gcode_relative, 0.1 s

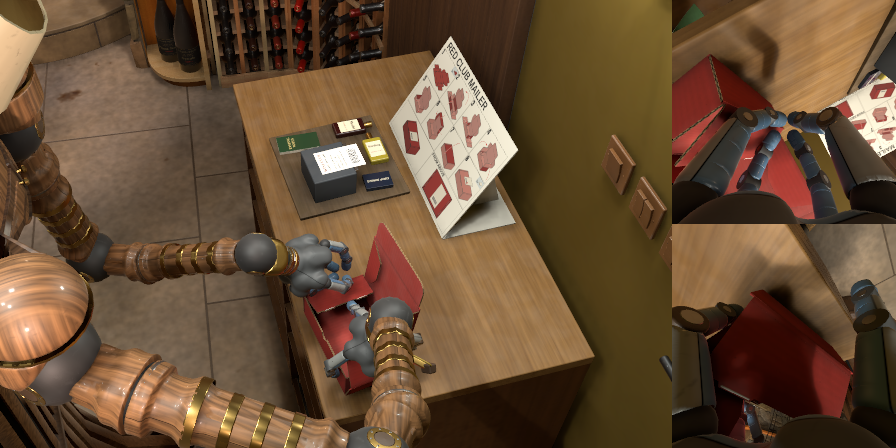R 609 -123 853, 1 30 -96, -100 8 1, 138, tips 0 -83 178, 121 0 175, 7 75 179, -121 0 176. L 626 83 886, 67 13 -73, -26 96 -6, 22, tips 0 21 179, 15 7 177, 0 -21 178, -20 0 179. Base. Camera 224 -901 2329, 24 59 -77, 93 -38 0

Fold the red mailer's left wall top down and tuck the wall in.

T1 G91 G1 X0.5 Y0.1 Z-0.4 A0.0 B0.0 C0.0 S123.0
T2 G91 G1 X0.5 Y0.0 Z6.1 A0.0 B0.0 C0.0 S41.8
T2 M100 (index) 1.2 0.3 0.5
T2 M100 (middle) 1.0 -0.9 0.9
